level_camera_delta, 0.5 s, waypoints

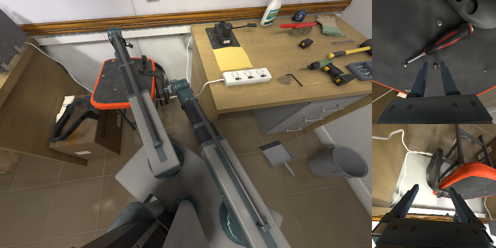R -90 610 565, -28 71 65, -92 1 -40, 80. L -452 677 802, -11 98 -14, 77 -1 -63, 30. Camera 1282, 0 89 45, 100 0 0

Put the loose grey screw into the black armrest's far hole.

R500522500 L500521499
